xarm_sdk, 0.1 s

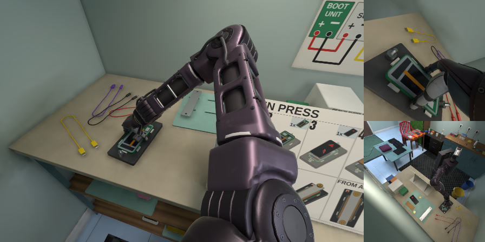R 497 -295 879, 5 -15 -99, 98 22 1, 78, tips 12 -6 105, 20 83 106, 5 85 106, -8 34 52, -18 33 48. Base. Head -53 44. Camera 100 -67 1364, 43 -57 -70, -80 -60 0
arm.set_servo_cartesian([496.8, -295.5, 879.1, 179.2, 8.9, 102.5])
arm.set_gripper_position(818)
arm.move_thumb(12.4, -6.0, 104.6)
arm.move_index(20.2, 83.4, 106.1)
arm.move_middle(5.5, 85.0, 105.7)
arm.move_ring(-8.2, 33.6, 51.8)
arm.move_little(-18.4, 33.2, 47.5)
base.move(0.0, 0.0, 0.0)
head.move(-52.8, 44.0)

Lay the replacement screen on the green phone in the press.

arm.set_servo_cartesian([496.9, -297.8, 884.8, 179.2, 8.9, 102.5])
arm.set_gripper_position(815)
arm.move_thumb(12.6, -6.1, 104.9)
arm.move_index(20.2, 85.3, 105.2)
arm.move_middle(5.4, 84.6, 105.7)
arm.move_ring(-8.2, 33.6, 53.8)
arm.move_little(-18.4, 33.2, 48.5)
